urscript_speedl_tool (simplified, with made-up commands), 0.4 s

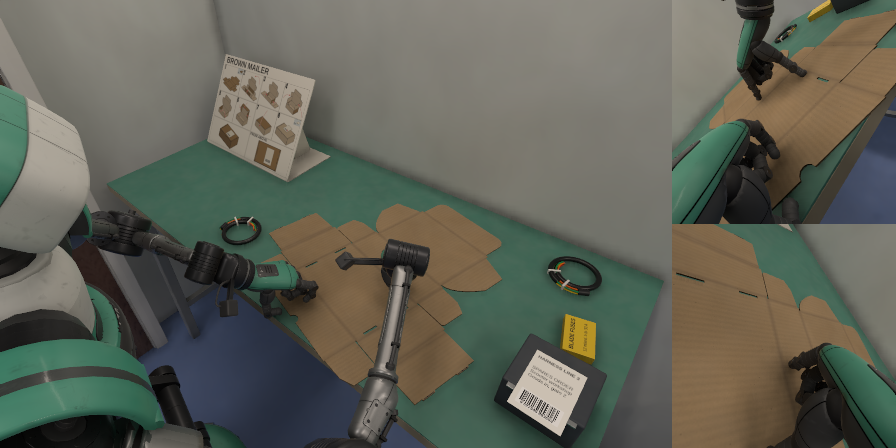R 86 657 582, 2 100 1, 6 -1 100, 75, tips 15 -14 121, 15 108 123, 6 44 74, -10 40 66, -21 39 60. L -119 666 545, 18 98 6, -92 19 -33, 29, tips 16 -16 107, 16 -77 108, 6 -43 74, -10 -40 66, -21 -39 60. Base. Camera 668, -3 63 77, 100 5 0

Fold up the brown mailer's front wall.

right: speedl(in_tool([0.000, 0.000, 0.000, 0.00, 0.00, 0.00]), a=5)
right: rq_move(59)
right: set_thumb([-0.007, 0.001, -0.002])
right: set_index([0.000, 0.000, 0.000])
right: set_middle([0.000, 0.000, 0.000])
right: set_ring([0.000, 0.000, 0.000])
right: set_little([0.000, 0.000, 0.000])
left: speedl(in_tool([-0.008, -0.031, 0.005, 0.00, 0.00, 0.00]), a=5)
left: rq_move(173)
left: set_thumb([0.000, 0.000, 0.000])
left: set_index([0.000, 0.000, 0.000])
left: set_middle([0.000, 0.000, 0.000])
left: set_ring([0.000, 0.000, 0.000])
left: set_little([0.000, 0.000, 0.000])
set_base([0.000, 0.000, 0.000])
